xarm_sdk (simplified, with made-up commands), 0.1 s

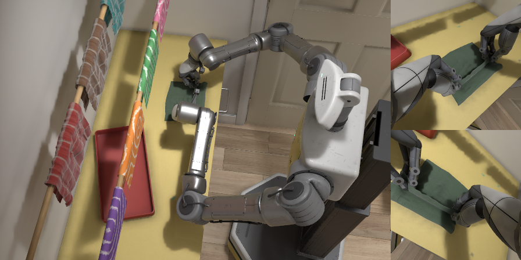R 554 -318 799, -41 -5 -91, 90 16 -41, 0, tips 19 49 132, 26 60 135, 6 58 134, -11 54 131. L 528 -175 800, -43 -42 -80, -90 15 40, 0, tips 19 -50 132, 30 -58 137, 7 -55 135, -11 -55 130. Base. Camera 265 745 2441, 13 -46 -88, -96 -27 0
right.set_servo_cartesian([554.0, -318.3, 799.3, -155.6, -1.1, 99.6])
right.set_gripper_position(0)
right.move_thumb(18.6, 49.4, 131.7)
right.move_index(25.7, 59.8, 135.3)
right.move_middle(6.2, 58.1, 134.1)
right.move_ring(-11.1, 54.4, 131.2)
left.set_servo_cartesian([528.2, -174.7, 799.6, 153.4, -26.0, -86.8])
left.set_gripper_position(0)
left.move_thumb(18.6, -49.8, 132.3)
left.move_index(30.0, -57.6, 136.6)
left.move_middle(6.8, -55.3, 135.2)
left.move_ring(-11.2, -54.6, 129.7)
base.move(0.0, 0.0, 0.0)

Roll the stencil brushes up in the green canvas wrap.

right.set_servo_cartesian([559.3, -319.1, 796.3, -153.0, -1.0, 99.6])
right.move_thumb(20.5, 69.0, 121.9)
right.move_index(21.8, 44.4, 128.9)
right.move_middle(6.0, 52.1, 131.1)
right.move_ring(-11.1, 54.8, 131.3)
left.set_servo_cartesian([534.6, -172.4, 796.9, 150.5, -25.8, -85.6])
left.move_thumb(20.6, -70.8, 122.3)
left.move_index(21.3, -38.9, 128.8)
left.move_middle(6.0, -47.2, 131.2)
left.move_ring(-11.2, -54.7, 129.6)
